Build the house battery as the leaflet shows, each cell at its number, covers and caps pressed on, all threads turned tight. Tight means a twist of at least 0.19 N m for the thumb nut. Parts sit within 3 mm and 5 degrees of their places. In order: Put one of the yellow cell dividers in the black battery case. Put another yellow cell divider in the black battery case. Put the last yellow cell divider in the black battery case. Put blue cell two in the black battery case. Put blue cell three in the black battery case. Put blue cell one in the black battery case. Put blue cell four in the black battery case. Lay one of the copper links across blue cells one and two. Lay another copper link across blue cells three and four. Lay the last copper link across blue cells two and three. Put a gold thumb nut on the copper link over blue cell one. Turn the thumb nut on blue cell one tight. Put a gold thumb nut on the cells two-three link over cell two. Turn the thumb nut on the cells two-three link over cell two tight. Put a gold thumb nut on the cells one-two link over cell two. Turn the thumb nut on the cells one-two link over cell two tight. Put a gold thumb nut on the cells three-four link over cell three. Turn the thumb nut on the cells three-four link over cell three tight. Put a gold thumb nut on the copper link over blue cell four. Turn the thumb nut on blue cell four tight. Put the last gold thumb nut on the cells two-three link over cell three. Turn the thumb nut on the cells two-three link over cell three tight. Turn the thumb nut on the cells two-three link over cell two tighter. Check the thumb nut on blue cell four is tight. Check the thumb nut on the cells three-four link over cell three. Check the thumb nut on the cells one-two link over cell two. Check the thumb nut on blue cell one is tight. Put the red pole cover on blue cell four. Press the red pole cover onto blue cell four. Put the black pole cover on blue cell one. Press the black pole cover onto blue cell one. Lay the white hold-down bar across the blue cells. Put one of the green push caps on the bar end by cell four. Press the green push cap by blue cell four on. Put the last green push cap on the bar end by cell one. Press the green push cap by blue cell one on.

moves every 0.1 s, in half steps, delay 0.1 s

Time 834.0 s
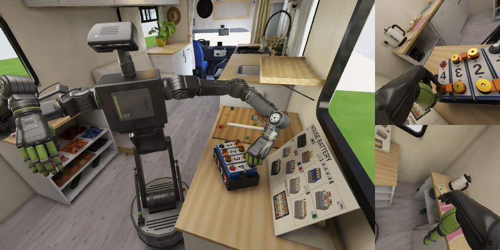C534 R394581347500600500554500416096t515488623i521606624m504606625r487607622l472604602e316572379 L566645389501600500582500557004t511465622i516437625m507456569r490460561l479461556e561585469

L493496505500500500500i511548469m500500497r500499497l501499498
hold
L496496506500508500500t512460477i511547470m500500497r500499498l500500498
L496496506502520499500
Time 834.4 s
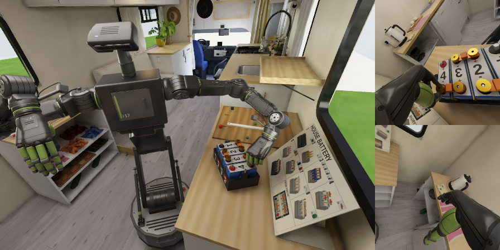C534 R394581347500600500554500416096t515488623i521606624m504606625r487607622l472604602e316572379 L566645389500600499583500556004t511465623i515437625m507456566r490459558l479460553e561585468

L496496506502528499500m500500497r499499498l500500498
L496496508503532501500
L496496508501532502500
L495498510500532500500t509460476m500499499r500498499l500499499
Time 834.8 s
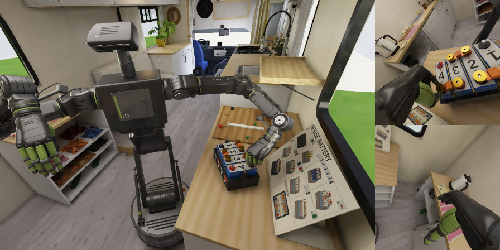C534 R394581347500600500554500416096t515488623i521606624m504606625r487607622l472604602e316572379 L567645389500600500593500537004t515465623i515436625m507456563r490459556l479460551e564574460

L493498511502532499500e503446454
L493498511502534499500
L494498513503528501500t506462477i512549469
L492498513
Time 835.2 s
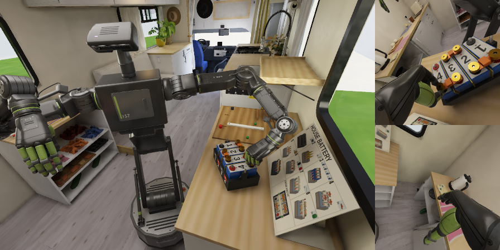C534 R394581347500600500554500416096t515488623i521606624m504606625r487607622l472604602e316572379 L567645388501600499598499517004t519465623i515436625m507455562r490457556l478459551e564566453

hold
hold
L493498515503516501500t502462478
L493498515503528501500
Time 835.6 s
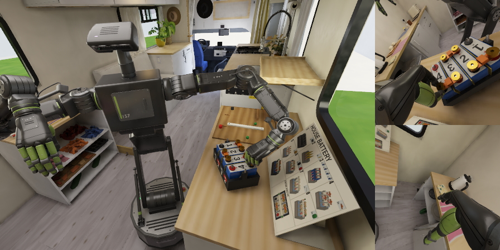C534 R394581347500600500554500416096t515488623i521606624m504606625r487607622l472604602e316572380 L567645388500600499599500511004t520464623i515435625m507455562r490457556l478459551e564564449

L493498515504532501500
L493498515504532499500
L493500517502526499500
L495498517503518501500
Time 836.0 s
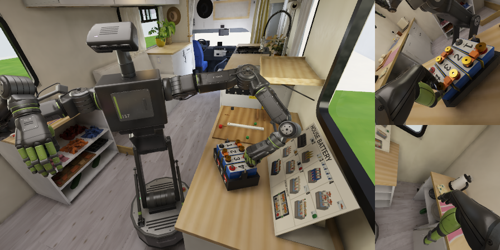C534 R394581347500600500554500416096t515488623i521606624m504606625r487607622l472604602e316572380 L566645388501600498600499491004t520465623i515436625m507455562r490457556l478459551e563561443

L496498518504514501500t500462478i511550468
L498496505500498500500
Lt502460476i511549470
hold
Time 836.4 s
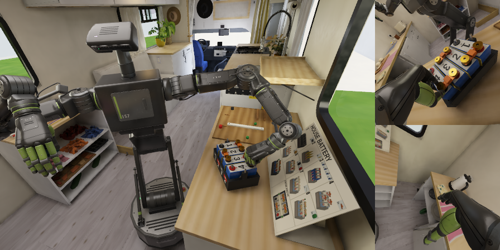C534 R394581347500600500554500416096t515488623i521606624m504606625r487607622l472604602e316572379 L566645388500600498600499490004t520464622i515436625m507455562r490457556l478459551e563561442

hold
hold
L496496501500500500500
hold
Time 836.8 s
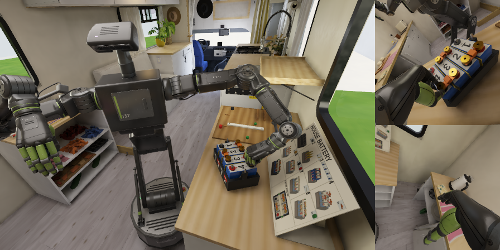C534 R394581347500600500554500416096t515488623i521606624m504606625r487607622l472604602e316572379 L567645388500600498600499490003t521464622i515436625m507455562r490457556l478459551e563561442

hold
hold
L496496501500500500500
Lt500463477
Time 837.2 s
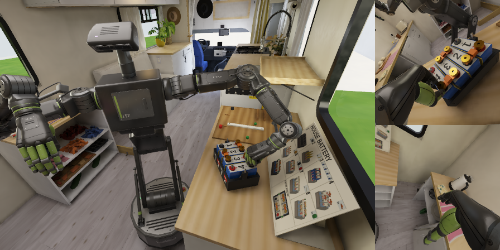C534 R394581347500600500554500416096t515488623i521606624m504606625r487607622l472604602e316572379 L567645387500600497600500491002t521463622i515436625m507455562r490457556l478459551e563561441

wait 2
Lt500465479i510546472
Lt499482492i504525490
Lt500501500i500499500
Lt500502500i500497500
Lt499503500i500495500
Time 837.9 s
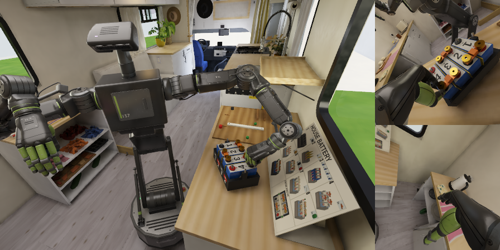C534 R394581347500600500554500416096t515488623i521606624m504606625r487607622l472604602e316572379 L567645387500600497600500491005t522465623i515436625m507455562r490457556l478459551e563561441

Lt497509500i500492500m500501503r500502502l500501501
Lt494512501i500492500m500502507r500501504l500501503
Li500497500m500501508r500503505l501502507
Lt496505501i500501500m499501507r500501506
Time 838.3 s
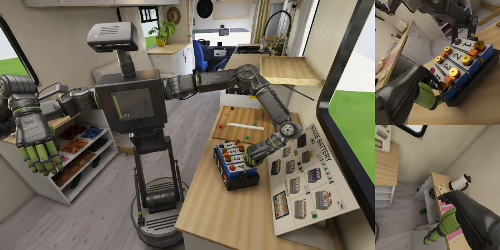C534 R394581347500600500554500416096t515488623i521606624m504606625r487607622l472604602e317572379 L566644387500600497600500491020t517476623i515427625m507457569r490459559l478460554e563561441

Lt498501501m499500505l500500503
Lm500500502r500500504l500500502
Lm500499502r500500502l500500502
Lr500500502
